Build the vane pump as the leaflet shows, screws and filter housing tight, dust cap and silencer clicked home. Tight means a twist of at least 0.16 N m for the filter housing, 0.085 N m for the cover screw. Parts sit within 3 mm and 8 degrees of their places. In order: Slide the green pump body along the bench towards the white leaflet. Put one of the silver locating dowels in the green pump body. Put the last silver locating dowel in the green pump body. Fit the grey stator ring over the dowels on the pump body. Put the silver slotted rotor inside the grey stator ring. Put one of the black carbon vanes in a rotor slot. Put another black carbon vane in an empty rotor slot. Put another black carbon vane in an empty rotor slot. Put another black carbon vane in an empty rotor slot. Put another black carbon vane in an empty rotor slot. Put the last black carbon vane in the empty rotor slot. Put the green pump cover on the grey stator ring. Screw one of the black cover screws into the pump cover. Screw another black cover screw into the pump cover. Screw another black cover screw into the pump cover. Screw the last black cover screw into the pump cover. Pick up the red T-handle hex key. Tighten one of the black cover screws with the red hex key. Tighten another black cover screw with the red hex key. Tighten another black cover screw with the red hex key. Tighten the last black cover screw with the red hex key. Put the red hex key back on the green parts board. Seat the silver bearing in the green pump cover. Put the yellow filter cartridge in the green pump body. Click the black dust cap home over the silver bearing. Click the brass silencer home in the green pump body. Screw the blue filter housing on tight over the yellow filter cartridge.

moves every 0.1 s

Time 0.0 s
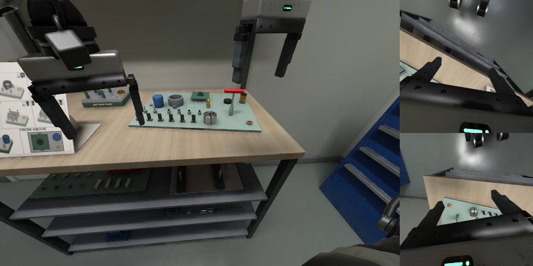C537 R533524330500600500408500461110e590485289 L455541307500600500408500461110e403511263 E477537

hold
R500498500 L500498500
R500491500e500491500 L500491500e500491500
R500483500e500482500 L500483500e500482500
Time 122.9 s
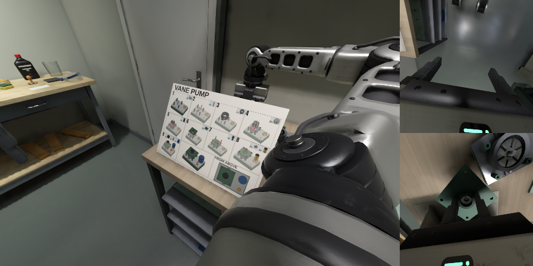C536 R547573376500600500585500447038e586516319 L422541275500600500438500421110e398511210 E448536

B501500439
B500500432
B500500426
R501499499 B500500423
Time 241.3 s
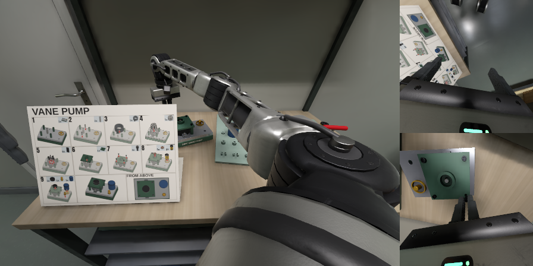C536 R464581394500600500415500447008e515537345 L422542275500600500438500421110e398511212 E448536

hold
hold
hold
R500506500
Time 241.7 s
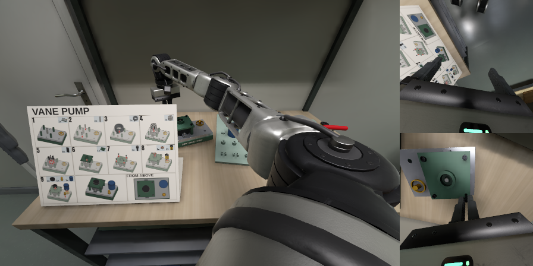C536 R464581395500600500415500447008e515538345 L422542275500600500438500421110e398511212 E448536

R501511500
R501513500
R500511500
R499507500
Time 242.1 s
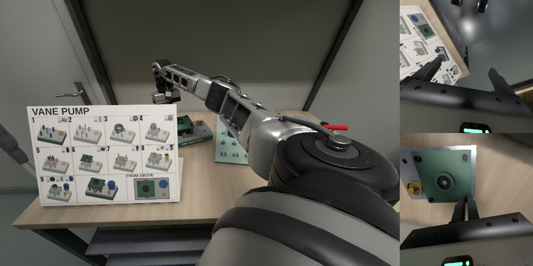C536 R464586395500600500415500447008e516540345 L422542275500600500438500421110e398511212 E448536

hold
hold
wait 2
R500502500500524500500
R500502500500548500500
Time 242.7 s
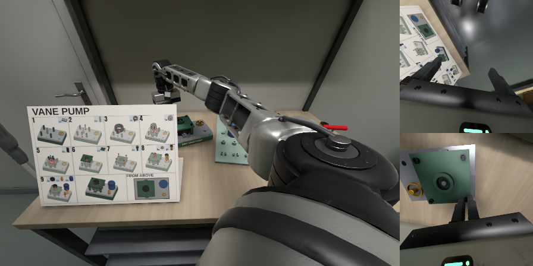C536 R464586395500600500409500458008e516540345 L422542275500600500438500421110e398511212 E448536

R500502500500559500500
R500502500500561500500
R500502500500561500500
R500502500499560500500
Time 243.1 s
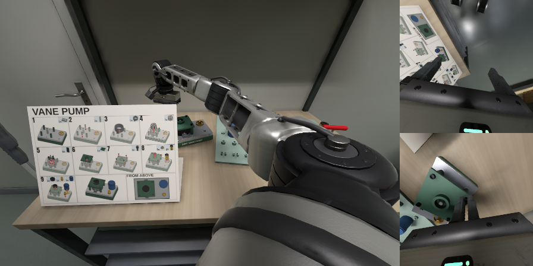C536 R464586395500600500409500542008e516541345 L422542275500600500438500421110e398511212 E448536

R500502500499560500500
R500502500500561500500
R500502500500561500500
R500502500500561500500
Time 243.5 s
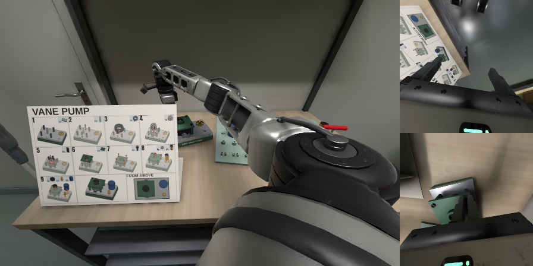C536 R464586395500600500474500597008e515541345 L422542275500600500438500421110e398511212 E448536

R500502500500561500500
R500502500500561500500
R500502500500561500500
R500502500500561500500
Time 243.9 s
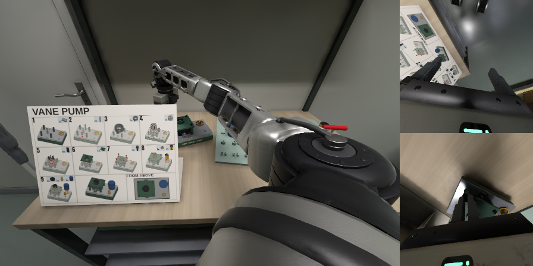C536 R464586395500600500558500581008e515542345 L422542275500600500438500421110e398511212 E448536

R500502500500560500500
R500502500500560500500
R500502500500561500500
R500502500499561500500
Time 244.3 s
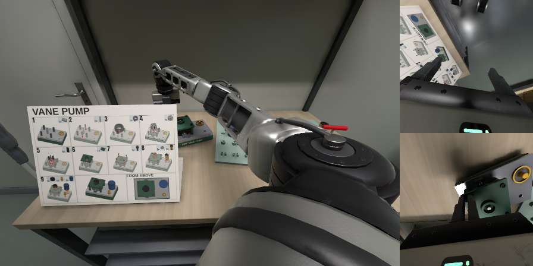C536 R464586395500600501600500507008e515543345 L422542275500600500438500421110e398511212 E448536

R500502500499561500500
R500502500500561500500
R500502500500561500500
R500502500500560500500
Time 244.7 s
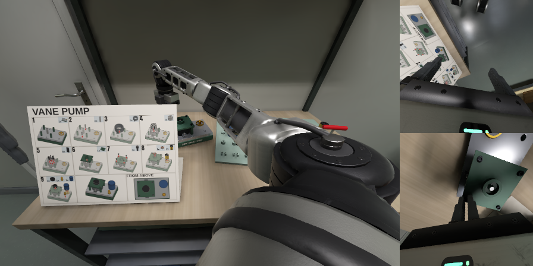C536 R464586395500600500569500428008e515544344 L422542275500600500438500421110e398511212 E448536

R500502500500560500500
R500502500500561500500
R500502500500561500500
R500502500500557500500
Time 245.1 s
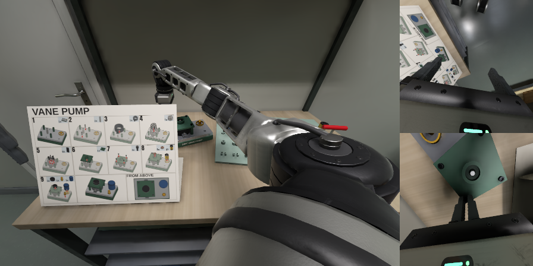C536 R464586395500600500489500401008e514545344 L422542275500600500438500421110e398511212 E448536

R500502500500536500500
R500502500500514500500
hold
hold
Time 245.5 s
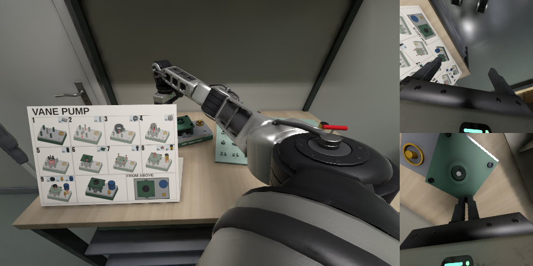C536 R464586395500600500458500409008e514545344 L422542275500600500438500421110e398511212 E448536

hold
R500502500500500500514
R500502500500500500507
hold
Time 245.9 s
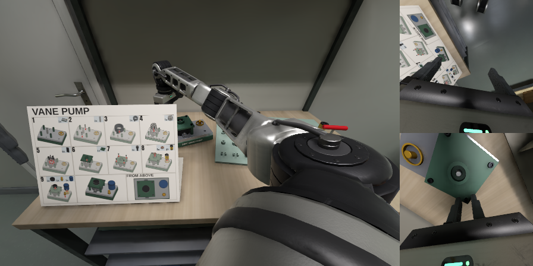C536 R464587395500600500458500409021e514545344 L422542275500600500438500421110e398511212 E448536

hold
R500499500500487500500
R500500500499464500500
R500500500499447500500
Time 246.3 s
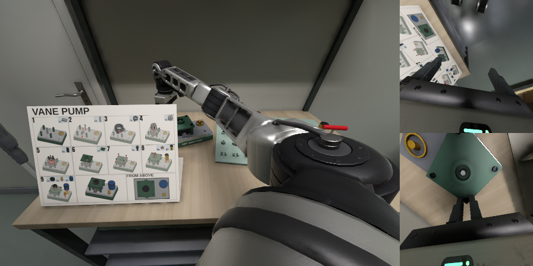C536 R464587395500600500480500402015e514545344 L422542275500600500438500421110e398511212 E448536

R500500500500441500500
R500500500500440500500e499500500
R500499500500440500500
R499500500500440500500
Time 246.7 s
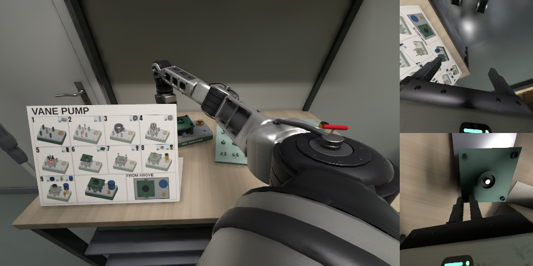C536 R464586395500600499562499421015e514544344 L422541275500600500438500421110e398511212 E448536

R500499500500439500500
R500500500500439501500
R500500500500440501500
R500500500500440500500
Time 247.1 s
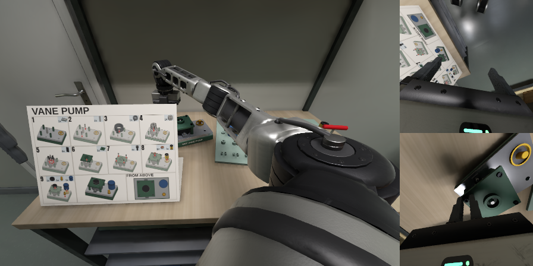C536 R464586395500600500600500498015e515543344 L422541275500600500438500421110e398511212 E448536

R500500500500440500500
R500500500500440500500
R500500500500440500500
R500500500500440501500
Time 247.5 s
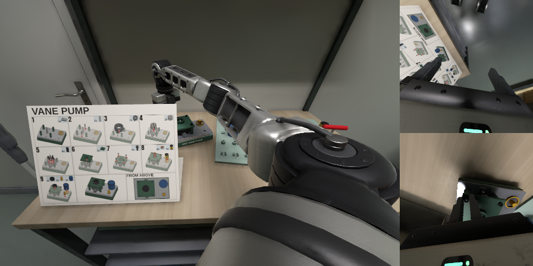C536 R464586395500600500565500576015e515541344 L422541275500600500438500421110e398511212 E448536

R500500500500440501500
R500500500500440500500
R500500500500440500500
R500500500500440500500
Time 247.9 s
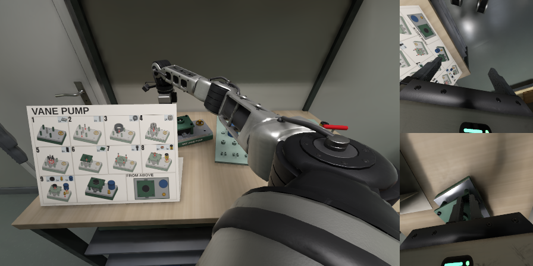C536 R464586395500600500483500599015e515541345 L422541275500600500438500421110e398511212 E448536

R500500501500440500500
R500499500500440500500
R500500500500440500500
R500500500500440500500
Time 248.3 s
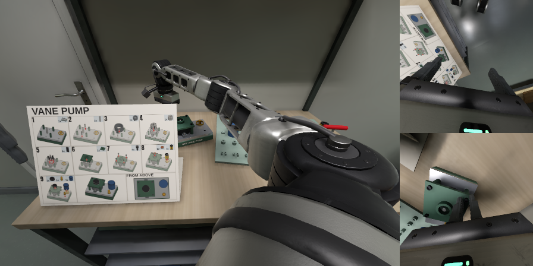C536 R464586395500600500413500550015e516540345 L422541275500600500438500421110e398511212 E448536

R500500500500439500500
R500500500500439500500
R500500500499440500500
R500500500499453500500
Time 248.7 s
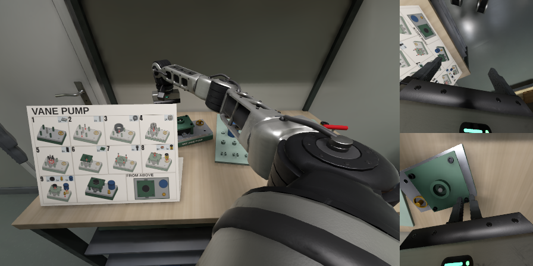C536 R464586395500600500406500465015e516539345 L422541275500600500438500421110e398511212 E448536

R500500500500476500500
R500500500
hold
hold
hold
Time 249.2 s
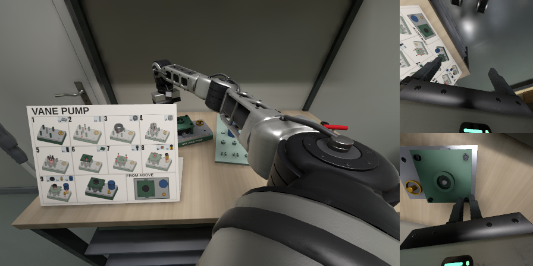C536 R464586395500600500416500446015e516539345 L422541275500600500438500421110e398511212 E448536

R500500500500500500485
hold
R500499500
hold
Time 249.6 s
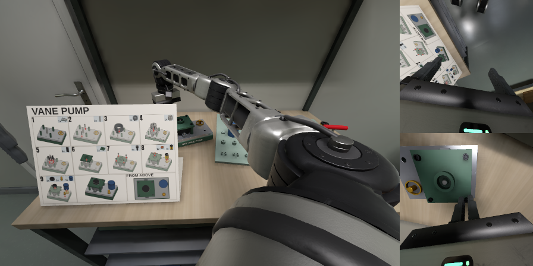C536 R464586395500600500416500446009e516539345 L422541275500600500438500421110e398511212 E448536

R500499500500514500500
R500499500500537500500
R500499500500554500500
R500499500500559500500
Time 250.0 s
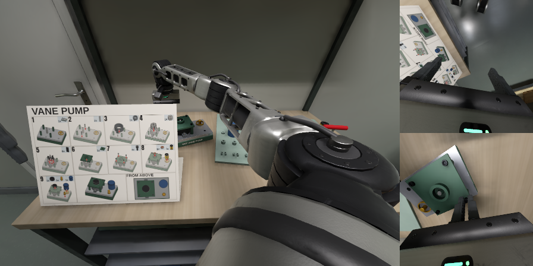C536 R464586395500600500400500499009e516539345 L422541275500600500438500421110e398511212 E448536

R500499500500560500500
R500499500500560500500e499506499
R500499500500560500500
R500499500500560500500
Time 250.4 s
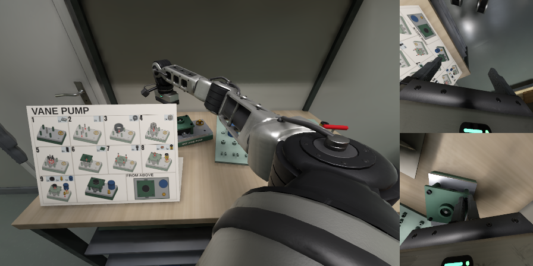C536 R464586395500600500436500577009e516541345 L422541275500600500438500421110e398511212 E448536

R500499500500560499500
R500499500500560499500
R500499500500561500500
R500499500500561500500
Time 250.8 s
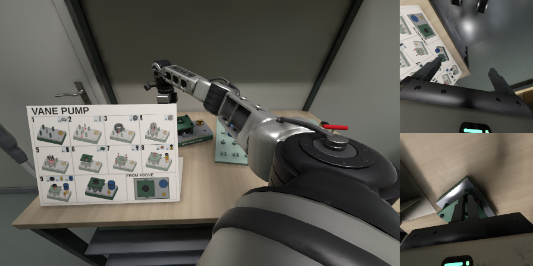C536 R464586395500600499518500598009e515541344 L422541275500600500438500421110e398511212 E448536

R500499500500560500500
R500500500500560500500
R500500500500560500500
R500500500500560499500
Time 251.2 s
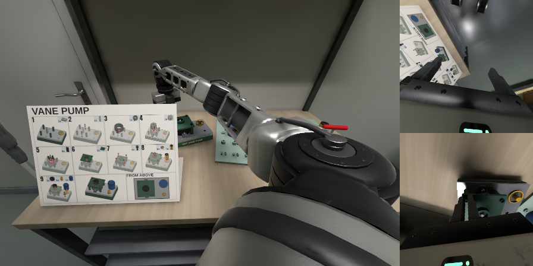C536 R464586395500600499587500549009e515542344 L422541275500600500438500421110e398511212 E448536

R500500500500560499500
R500500500501560500500
R500500500501560500500
R500500500500560499500
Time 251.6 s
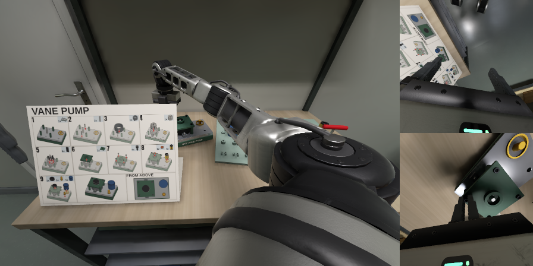C536 R464586395500600500593500464009e515543344 L422541275500600500438500421110e398511212 E448536

R500500500500561499500
R500500500500561500500
R500500500500560500500
R500500500500560500500
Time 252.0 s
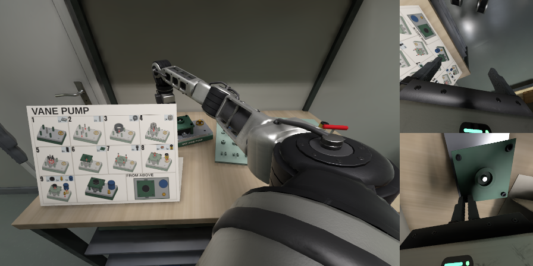C536 R464586395500600500531500405009e514544344 L422541275500600500438500421110e398511212 E448536

R500500500500560500500
R500500500500560500500
R500500500500547500500
R500500500500524500500
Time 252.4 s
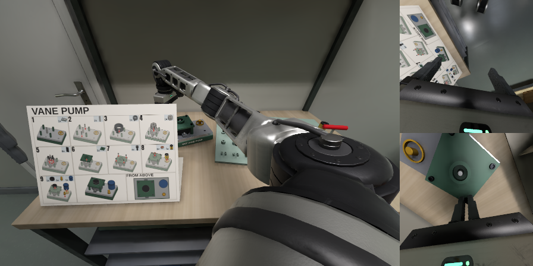C536 R464586395500600500459500409009e514544344 L422541275500600500438500421110e398511212 E448536

hold
hold
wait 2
R500500500500500500515
R500500500500500500506
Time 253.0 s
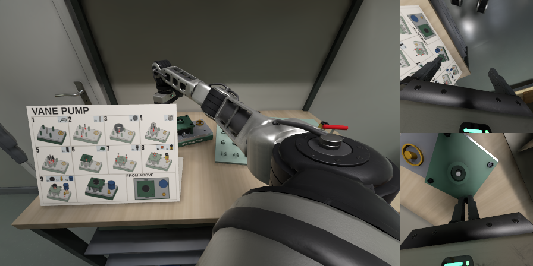C536 R464586395500600500457500410014e514545344 L422541275500600500438500421110e398511212 E448536

hold
hold
R500500500500487500500
R500499500500463500500
